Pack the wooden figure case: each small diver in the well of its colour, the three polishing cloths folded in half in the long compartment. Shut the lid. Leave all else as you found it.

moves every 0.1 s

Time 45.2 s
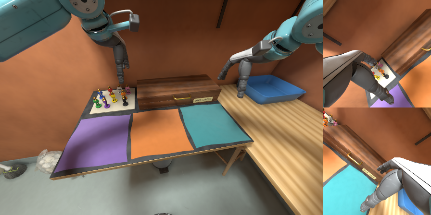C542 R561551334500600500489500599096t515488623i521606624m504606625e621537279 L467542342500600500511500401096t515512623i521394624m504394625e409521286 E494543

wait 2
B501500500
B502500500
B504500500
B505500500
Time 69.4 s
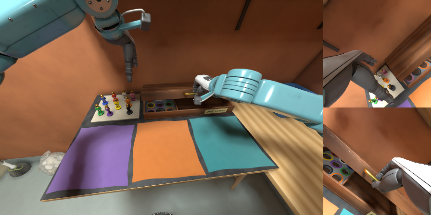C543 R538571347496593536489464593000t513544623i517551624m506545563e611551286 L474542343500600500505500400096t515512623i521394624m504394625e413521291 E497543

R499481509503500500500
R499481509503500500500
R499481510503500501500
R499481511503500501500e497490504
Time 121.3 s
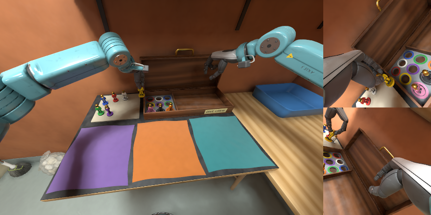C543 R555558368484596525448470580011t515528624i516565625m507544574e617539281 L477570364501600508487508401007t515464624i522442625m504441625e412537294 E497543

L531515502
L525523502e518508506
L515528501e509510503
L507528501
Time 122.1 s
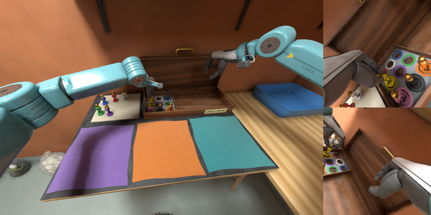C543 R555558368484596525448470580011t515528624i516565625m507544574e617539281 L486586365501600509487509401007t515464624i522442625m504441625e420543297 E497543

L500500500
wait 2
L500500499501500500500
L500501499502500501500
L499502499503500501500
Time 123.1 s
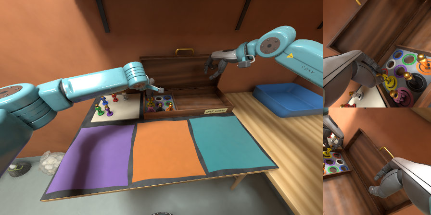C543 R555558368484596525448470580011t515528624i516565625m507544574e617539281 L486587364498599515487515402007t515464624i522442625m504441625e419544297 E497543

L499504500
L500504500
L500505500
L500505500
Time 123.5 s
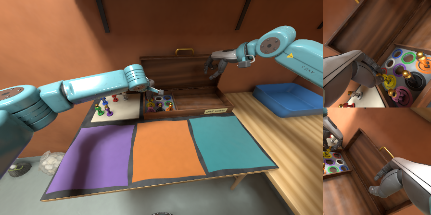C543 R555558368484596525448470580011t515528624i516565625m507544574e617539281 L486588364498599516487515402007t515464624i522442625m504441625e419545297 E497543

L500506500
L500506500t500495498m501502498
L500507500t500494499i499506498m501503498
Lt500494499i499507498m501504498
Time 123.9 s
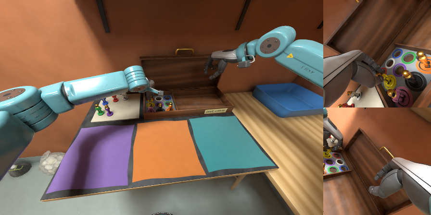C543 R555558368484596525448470580011t515528624i516565625m507544574e617539281 L486589365498599516487516402007t515463624i522441625m504440625e419546297 E497543

hold
Lt501494498
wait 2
L500503498
L500500498
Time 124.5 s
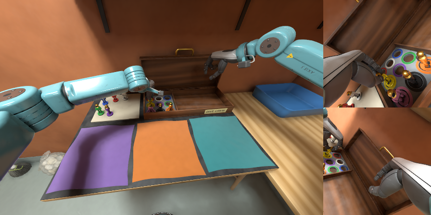C543 R555558368484596525448470580011t515528624i516565625m507544574e617539281 L486589365498599516487516402007t515462623i522441626m504440625e419546297 E497543

L500498499502500500500
L500498500504500500500
L500498500
hold
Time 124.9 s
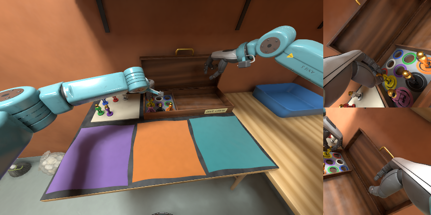C543 R555558368484596525448470580011t515528624i516565625m507544574e617539281 L486588365498598519487519403007t514464624i522443625m504441625e418546296 E497543

hold
hold
L500500501
L500502501
L500503500
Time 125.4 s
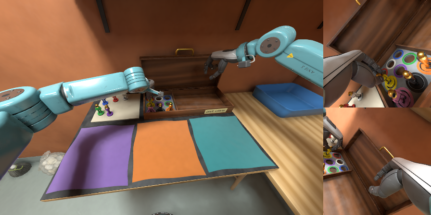C543 R555558368484596525448470580011t515528624i516565625m507544574e617539281 L486588365498598519487519403007t514464624i522443625m504441625e418546296 E497543

L500504500
L500504500
L500504500
L500503500
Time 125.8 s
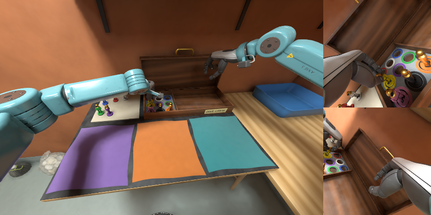C543 R555558368484596525448470580011t515528624i516565625m507544574e617539281 L486590365498598519487519403007t514464624i522443625m504441625e418547296 E497543

L500502500
hold
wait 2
Lt501496499i499503499m500502499
Lt499500500i500501500m500501500
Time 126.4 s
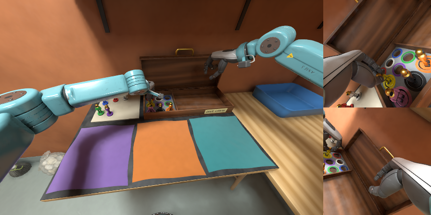C543 R555558368484596525448470580011t515528624i516565625m507544574e617539281 L486590365498598519487519403007t514464624i522443625m504441625e418547296 E497543

Lt500501500i500499500m500499500
Lt500502500i500498500m500498500
Lt500502500i500497500m500497500
Lt500503500i500497500m500497500
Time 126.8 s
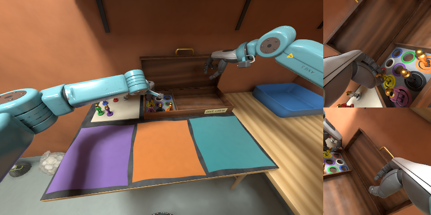C543 R555558368484596525448470580011t515528624i516565625m507544574e617539281 L486590365498598519487519403011t514466624i522441625m504439625e418547296 E497543

Lt501508500i500491500m500492500
Lm500494500
Lt501506500
hold
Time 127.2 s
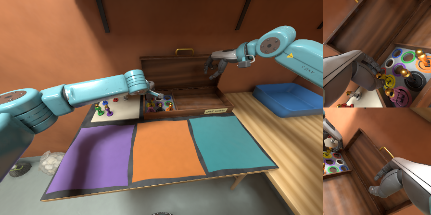C543 R555558368484596525448470580011t515528624i516565625m507544574e617539281 L486590365498598519487519403026t515473624i522432625m504432625e418547296 E497543

hold
hold
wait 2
L500494500e499493500
L499486500
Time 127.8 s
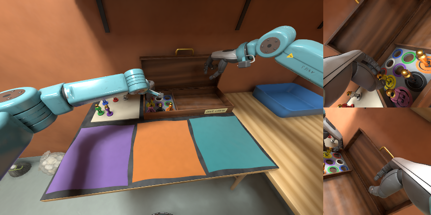C543 R555558368484596525448470580011t515528624i516565625m507544574e617539281 L486589365498598519487519403027t515474624i522432626m504432625e418546296 E497543

L494477499497500499500
L487474497493500498500
L477479494492500498500
L467489491493500498500
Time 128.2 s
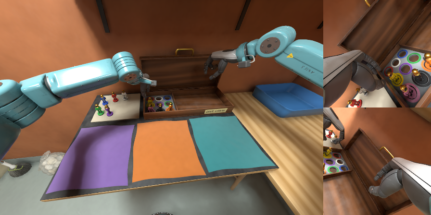C543 R555558368484596525448470580011t515528624i516565625m507544574e617539281 L479580363500599511487511401027t515474624i522432626m504432625e414541295 E497543

L462496490
L461499489e466498483
L461500488
L461499488
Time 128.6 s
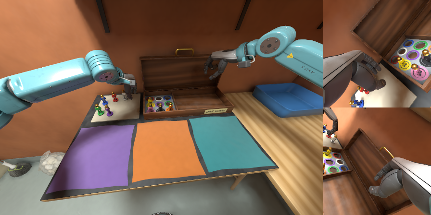C543 R555558368484596525448470580011t515528624i516565625m507544574e617539281 L462579358501600509487509401027t515474624i522432626m504432625e400541288 E497543

L461500488
L461500488
L461500488
L461501489
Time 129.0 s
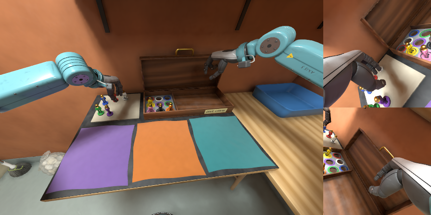C543 R555558368484596525448470580011t515528624i516565625m507544574e617539281 L446579353501600509487509401027t515474624i522432626m504432625e388542278 E497543

L462505489e477499475
L466508490
L475511493
L485513496
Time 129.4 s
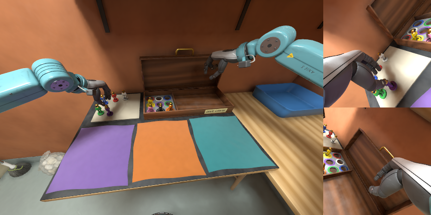C543 R555558368484596525448470580011t515528624i516565625m507544574e617539281 L434583349501600509487509401027t515474624i522432626m504432625e379543269 E497543

L494513498
L498512499
L500511500
L501510500
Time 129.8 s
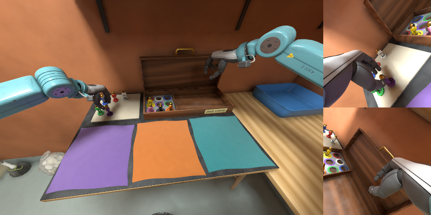C543 R555558368484596525448470580011t515528624i516565625m507544574e617539281 L433587349501600509487509401027t515474624i522432626m504432625e378545267 E497543

L501508500
L500507500
L500504500
L500502500
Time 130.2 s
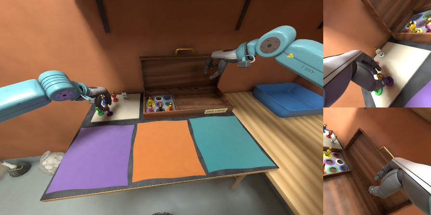C543 R555558368484596525448470580011t515528624i516565625m507544574e617539281 L433590349501600509487509401027t515474624i522432626m504432625e378546267 E497543

hold
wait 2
Lt500495500i500505500m500504500
hold
Li500506500m500504500
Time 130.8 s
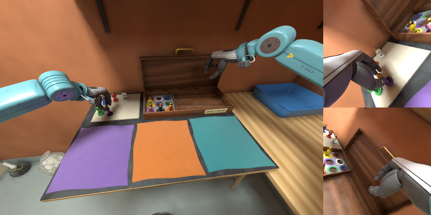C543 R555558368484596525448470580011t515528624i516565625m507544574e617539281 L433590349501600509487509401020t515471624i522436626m504435625e378546267 E497543

Lt500496500i500506500m500504500
Li500506500m500504500
Lt500497500i500506499m500504500
Lt500497500i500506499m500504500
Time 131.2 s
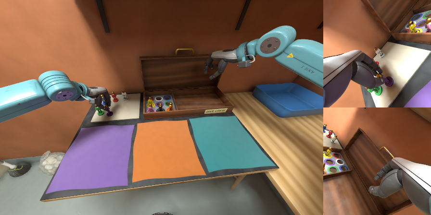C543 R555558368484596525448470580011t515528624i516565625m507544574e617539281 L433590349501600509487509401011t515467624i522442625m504440625e378546267 E497543

Lt500496500i500505500m500504500
Lt500501500i499500500m500504500
Lt500499500i499500500m500500499
Lt501495498i499503498m500501499
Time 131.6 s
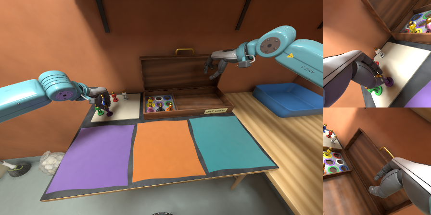C543 R555558368484596525448470580011t515528624i516565625m507544574e617539281 L433590349501600509487509401010t515468625i521444625m504441625e378546267 E497543

Lt501490497i500506498m500501499
Lt501492498i500504499
Lm500502499
Lt500494499m500503499
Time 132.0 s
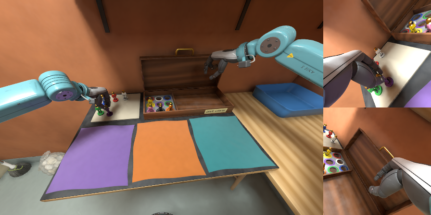C543 R555558368484596525448470580011t515528624i516565625m507544574e617539281 L433590349501600509487509401008t515465624i521444625m504441625e378546267 E497543

Li499504498
Li499505498
hold
hold
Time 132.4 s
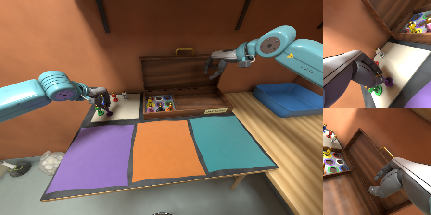C543 R555558368484596525448470580011t515528624i516565625m507544574e617539281 L433590349501600509487509401007t515466624i521445625m504441625e378546267 E497543

L500495500
L500488500
L500478501
L501471501
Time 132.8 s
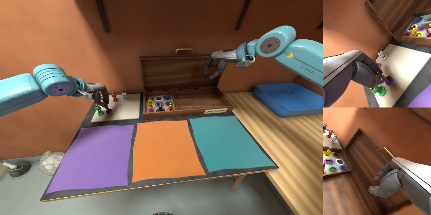C543 R555558368484596525448470580011t515528624i516565625m507544574e617539281 L433584349501600509487509401007t515466624i521445625m504441625e379544267 E497543

L507465502
L513466503e508485511
L523474506e514485517
L532484508
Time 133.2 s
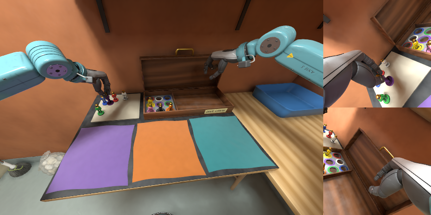C543 R555558368484596525448470580011t515528624i516565625m507544574e617539281 L440571351501600509487509401007t515466624i521445625m504441625e382539272 E497543

L538491510
L539495511
L540496510
L539497510
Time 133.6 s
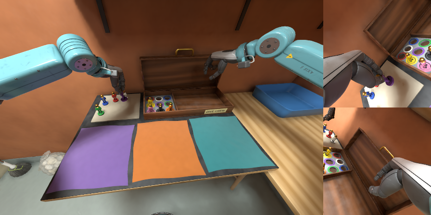C543 R555558368484596525448471580011t515528624i516565625m507544574e617539281 L456569355501600509487509401007t515466624i521445625m504441625e393537283 E497543

L539498510
L539500510e531494520
L539501510
L539501510
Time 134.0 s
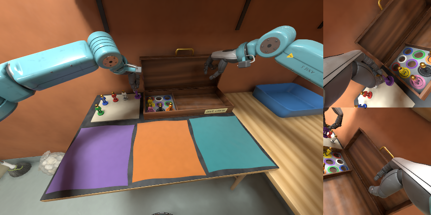C543 R555558368484596525448471580011t515528624i516565625m507544574e617539281 L470569359501600508487509401007t515466624i521445625m504441625e406535291 E497543

L539502510
L539503510
L539505510t499493498i500503499
L538507510
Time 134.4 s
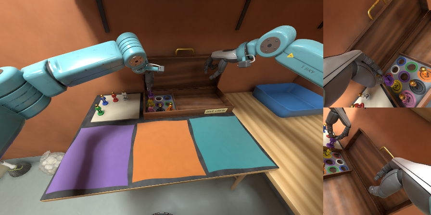C543 R555558368484596525448470580011t515528624i516565625m507544574e617539281 L487570363501600508487509401007t515466624i521445625m504441625e421535297 E497543

L533514509e532503507
L526522507e525507505
L516529504t501493498i500504499m500503499e515513503
L507532502e505516501
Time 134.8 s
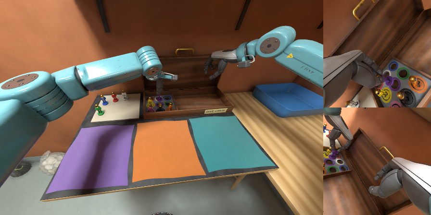C543 R555558368484596525448470580011t515528624i516565625m507544574e617539281 L498580366501600509487509401007t514465624i521445625m504441625e432538299 E497543

L502525501t501492498m500504499
L500517500i500504499
L500508500t501491497m501505498
Li500505498
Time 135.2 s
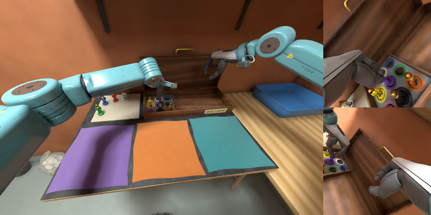C543 R555558368484596525448470580011t515528624i516565625m507544574e617539281 L499587366501600509487509401006t514465624i521446625m504441626e432543299 E497543

L500500500
Lm500506498
hold
L500500500500500501500t502490497i499504499
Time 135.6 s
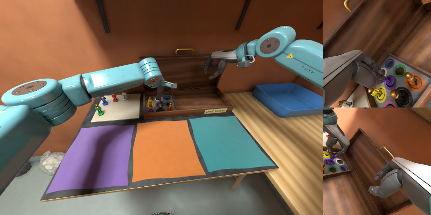C543 R555558368484596525448470580011t515528624i516565625m507544574e617539281 L499587366501600509487509401005t514465624i522447625m504442626e432543299 E497543

L501500500501500502500
L501500500501500503500
L501500499501500504500
L501501499502500505500
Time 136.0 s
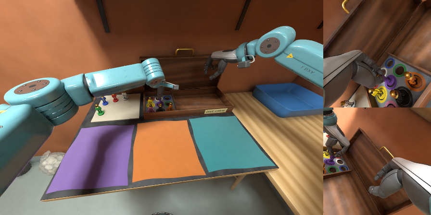C543 R555558368484596525448470580011t515528624i516565625m507544574e617539281 L499587366496599510487510401005t515464624i521447625m503442626e433542300 E497543

L502501500502499505500
L502501500502500505500
L501501500501500504500
L500501499501500503500
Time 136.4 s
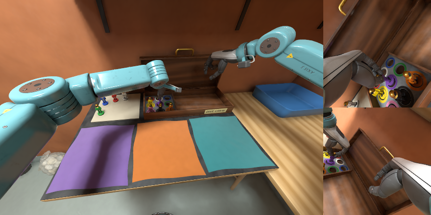C543 R555558368484596525448470580011t515528624i516565625m507544574e617539281 L499587366490599513486511402005t515464624i521447625m503442626e436542300 E497543

L500501500
L501503500
L500504500
L500505500
